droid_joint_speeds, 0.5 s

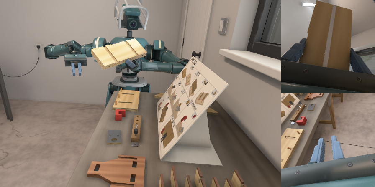R joints 71 77 -58 132 59 -55 -137, 491 -240 984, 81 29 -51, 34 -94 0, 18. L joints 82 28 -86 110 -35 -63 -40, 564 -7 1105, 83 -32 45, 55 63 -55, 97. Torso joints 263. Base. Camera 1380 76 1240, -93 2 -37, 0 100 5

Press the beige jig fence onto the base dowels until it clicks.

[0.00, 0.00, 0.00, 0.00, 0.00, 0.00, 0.00, 0.84, 0.00, 0.00, 0.00, 0.00, 0.00, 0.00, 0.00, 0.21, 0.000, 0.006, -0.098, 0.468]
